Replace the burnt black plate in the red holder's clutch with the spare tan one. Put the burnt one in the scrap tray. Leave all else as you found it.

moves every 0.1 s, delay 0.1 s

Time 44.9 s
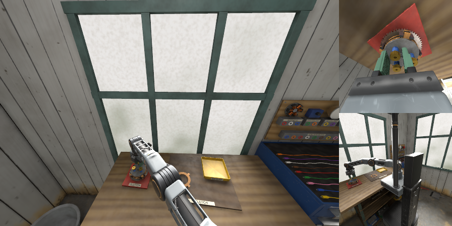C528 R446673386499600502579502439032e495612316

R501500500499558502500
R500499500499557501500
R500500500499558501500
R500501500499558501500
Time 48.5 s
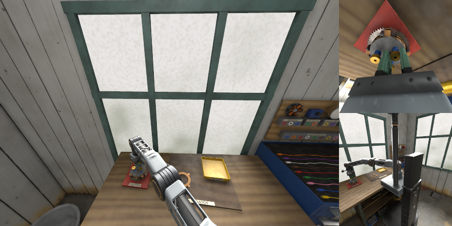C528 R446673386499600501559499581022e495612317

R500500500501448499500
R500500499501443498500
R500500499502442498500
R500500499502442499500
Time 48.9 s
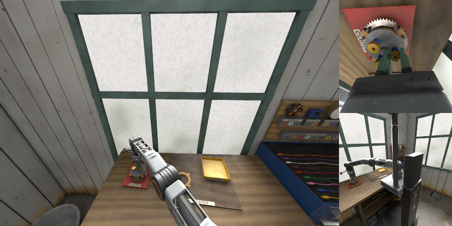C528 R446673386499600501488499599022e495613316

R500500499501442499500
R500499499501442499500
R500499499502442499500
R500499499502442499500
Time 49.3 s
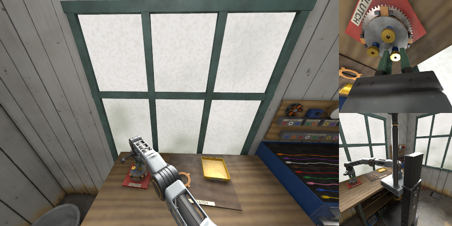C528 R446673386499600502413498549022e495611316

R500499499501442498500
R500499499501442498500
R500499499501442498500
R500499499501442498500
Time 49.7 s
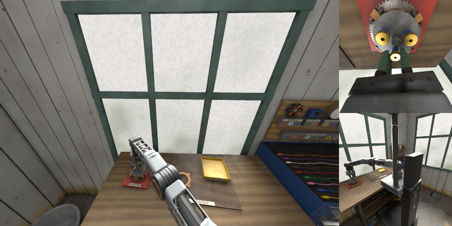C528 R446673386498600502402499478022e495611316

R500499499501442498500
R500499499501442498500
R500499499501442498500
R501499499502442498500
